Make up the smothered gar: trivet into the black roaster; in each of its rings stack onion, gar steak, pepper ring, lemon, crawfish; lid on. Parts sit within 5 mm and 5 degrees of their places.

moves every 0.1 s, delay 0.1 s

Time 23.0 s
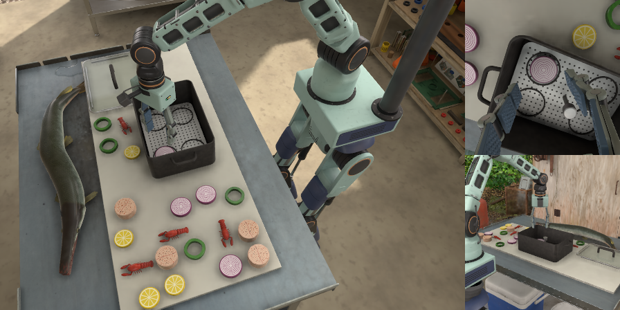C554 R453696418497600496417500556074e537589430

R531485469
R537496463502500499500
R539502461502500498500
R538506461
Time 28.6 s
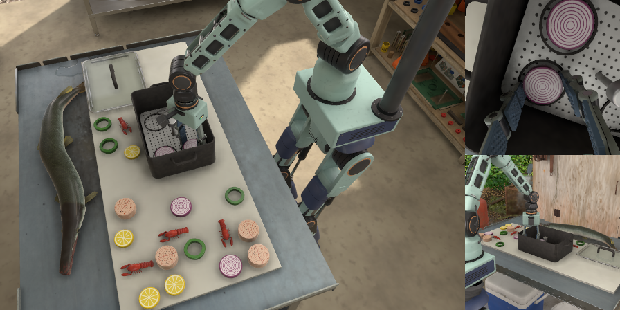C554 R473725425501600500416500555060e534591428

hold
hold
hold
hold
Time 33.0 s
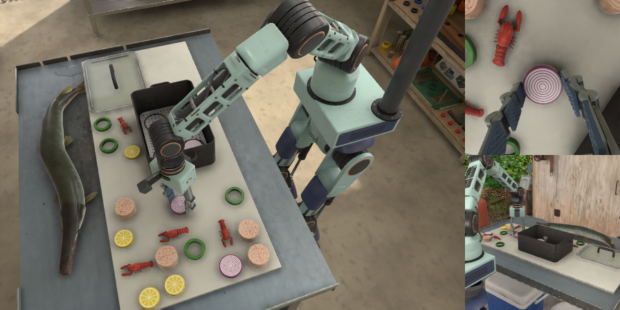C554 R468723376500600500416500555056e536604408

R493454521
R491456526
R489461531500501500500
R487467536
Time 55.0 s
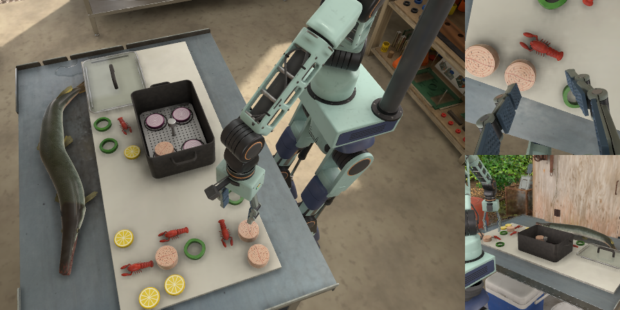C554 R511714361500600500417500555071e563591407

R510504490e503503495
R503501497
hold
hold
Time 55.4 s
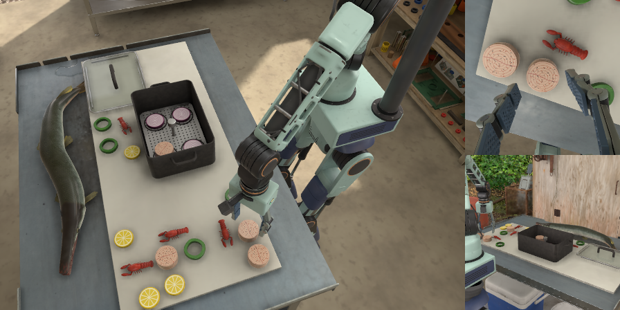C554 R515716357500600500417500555071e564592406

R499508500
R499517499
R499522499
R499522499
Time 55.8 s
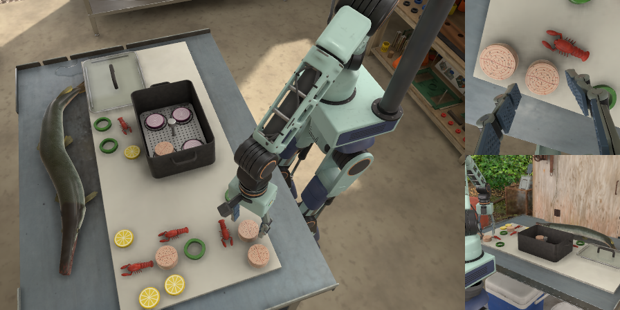C554 R515721356500600500417500556071e563594403

R500517501
R500512500500500500480
R500506500
R500503500
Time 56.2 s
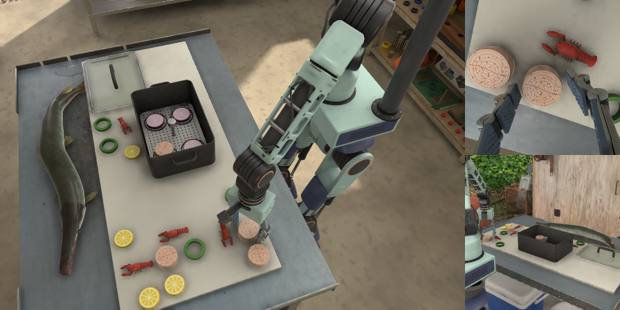C554 R515728357500600500417500555068e561597401

hold
hold
hold
hold
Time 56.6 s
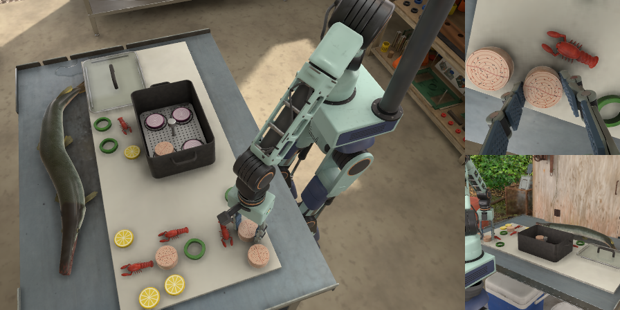C554 R514728357500600500417500555053e561597401

hold
hold
R499490501
R497480505
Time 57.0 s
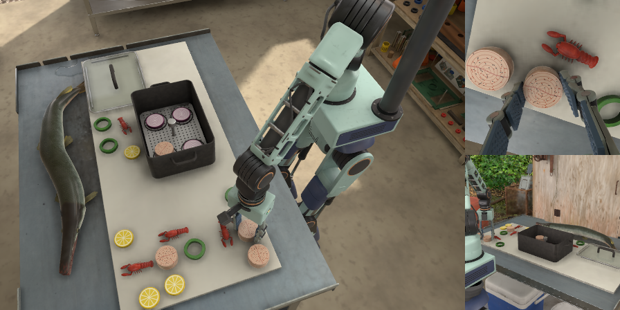C554 R515728357500600500417500555053e561596402

R490470515
R484468528
R478471536500501500500
R476476541500502500500e496484524
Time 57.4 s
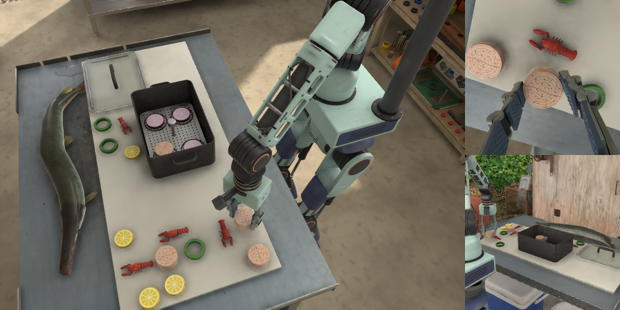C554 R510715365500600500417500555053e561588412

R475479542500503500500e496487522
R475479542500503500500
R474479542501503500500
R474479543501503500500
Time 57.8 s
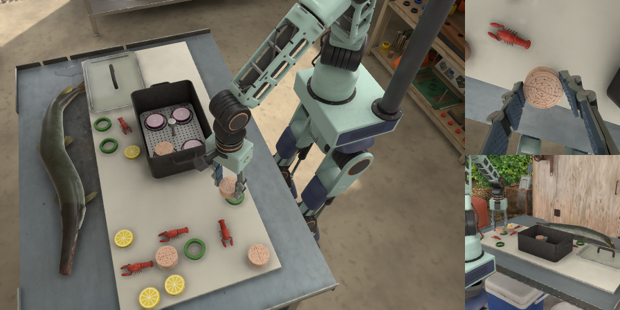C554 R499706383500600499419500559053e559583422

R475479542501503500500
R474480542500503500500
R474486543500503500500
R472492544501503500500
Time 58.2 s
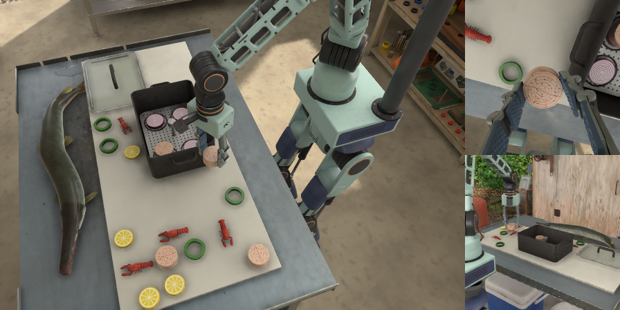C554 R487697402500600499422500563053e556580431

R472497544501503500500
R474501543e485505503
R479506536
R485507525501501500500
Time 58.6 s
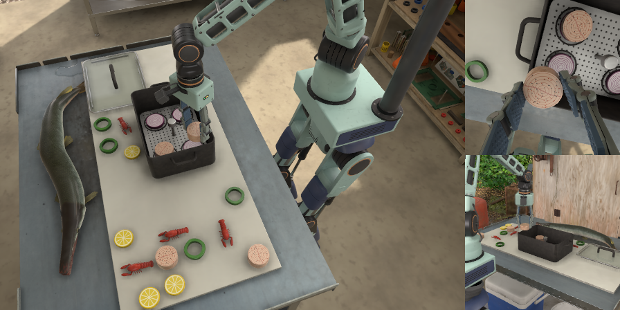C554 R476696421500600500424500565053e550581433

R492505513
hold
hold
hold
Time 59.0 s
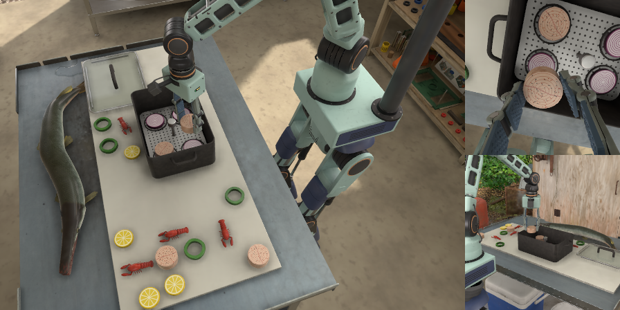C554 R473698426500600500425500566053e548582433

R500510499
R499521499
R499532498
R499537498
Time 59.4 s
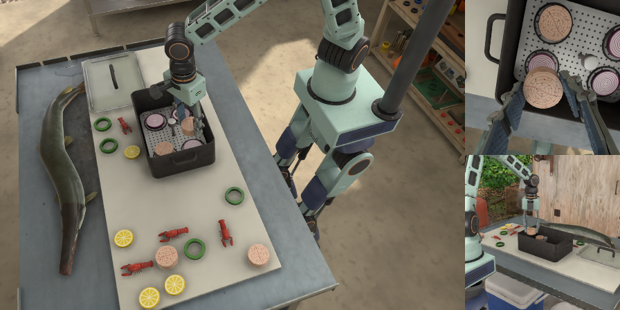C554 R473704425500600500425500566053e544585431

R500536499
R500531500
R500521500
R500513500499500501513
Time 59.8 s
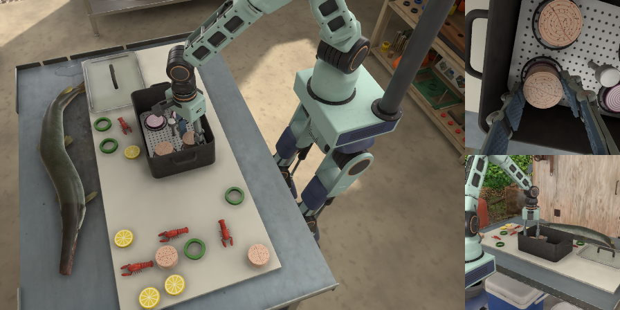C554 R473719425501600500425500566053e537590427

R500506500
R500502500500500500500
hold
hold
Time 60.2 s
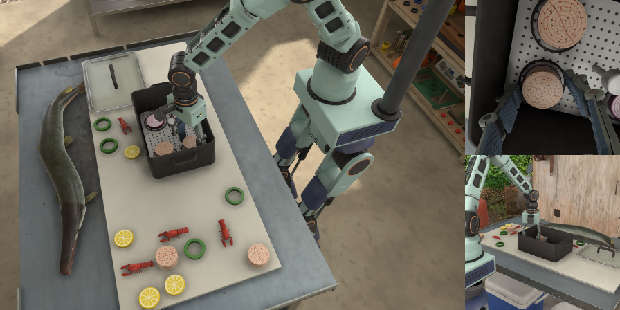C554 R472721425500600500425500566066e536590427

hold
hold
hold
R501491500
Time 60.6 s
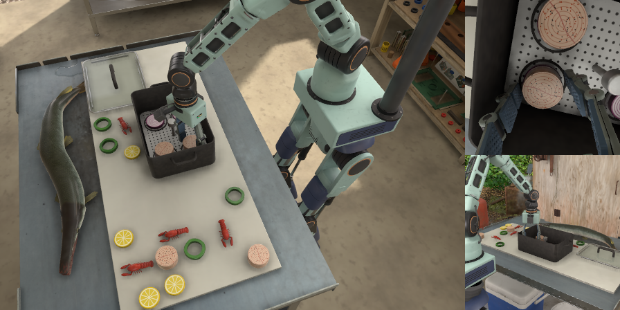C554 R472721425500600500425500566066e536590427

R501479500
R500464500e519486506
R500455499e522485508
R499453489
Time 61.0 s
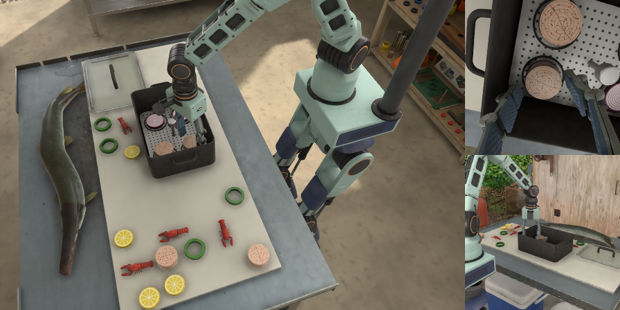C554 R473710425500600500425500566066e544585430

R497458478500499500505
R495473463500498500500
R494489452500497500500
R494499447500496500500
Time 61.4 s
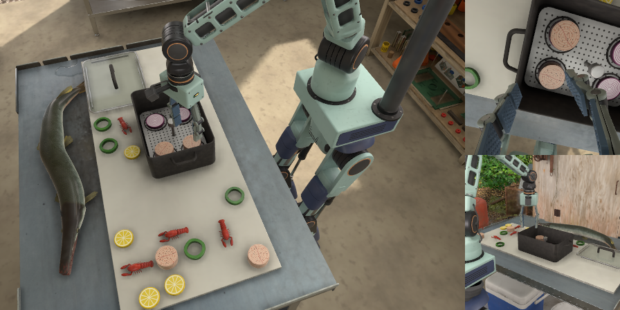C554 R471695413499600499423500564071e548584428

R493502447499495500500
R494506448499494501500
R494510448499494501500e492519474
R494514449499494501500e491522473
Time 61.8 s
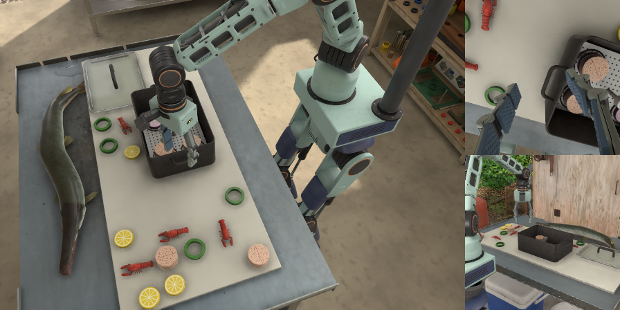C554 R469697391499600499419500558071e544591418

R493517449498495501500e489523474
R494519450498495501500
R494518451498495501500
R494518451498495501500
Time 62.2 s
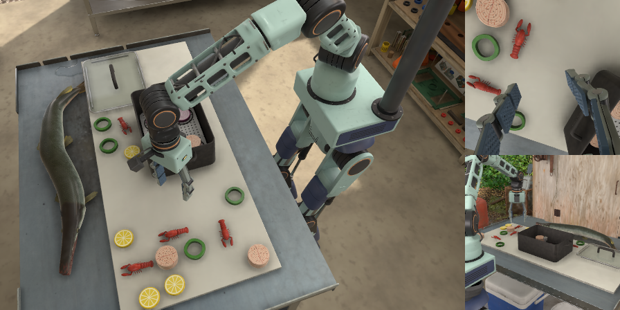C554 R466704369499600498414500551071e539602407

R493518451499495501500
R494518451499495501500
R494517452498496501500
R495514461
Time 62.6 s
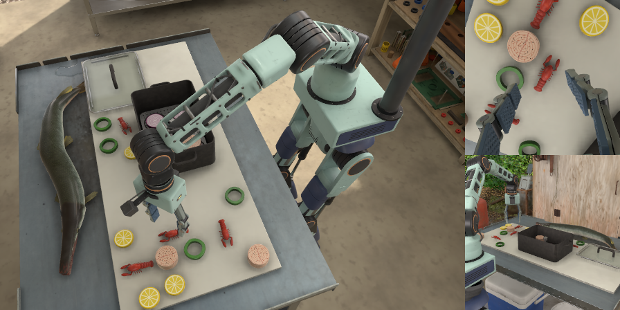C554 R464712347498600497411500545071e533618398

R495511472
R497505485
hold
hold
